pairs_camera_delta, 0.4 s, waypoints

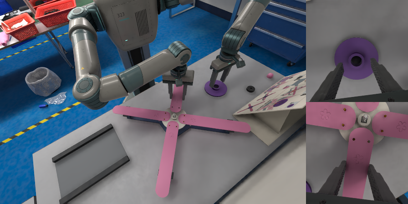R 125 -28 724, 12 57 81, -97 -11 22, 52. L 359 -110 792, 12 56 82, -88 43 -17, 66. Base. Camera 680, -12 -57 -82

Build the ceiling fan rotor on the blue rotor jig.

R: position x=+2 y=+3 z=+6 grip=-10 | L: position x=+0 y=+0 z=+0 | base forward=+0 left=+0 turn_left=+0.0
